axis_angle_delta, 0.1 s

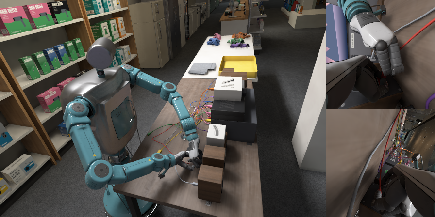R 579 -92 35, 90 6 -43, -6 100 0, 12, tips 17 26 107, 18 63 108, 6 44 74. L 621 -91 42, 61 -3 -79, 4 100 0, 1, tips 22 -35 107, 19 -56 108, 6 -45 62. Base. Camera 739 -779 830, -34 78 -52, 94 33 -12

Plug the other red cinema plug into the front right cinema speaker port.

right position: 0.0 0.0 0.0; gripper: 0.7; thumb: 0.1 0.4 0.0; index: 0.1 -0.5 0.0; middle: 0.0 0.0 0.1
left position: 0.2 0.0 0.1; rotation: -0.32 -0.68 0.66 0.1; gripper: 0.0; thumb: 0.2 -2.7 -2.1; index: 0.6 2.6 -2.2; middle: 0.0 0.0 0.0
base: 0.0 0.0 0.0
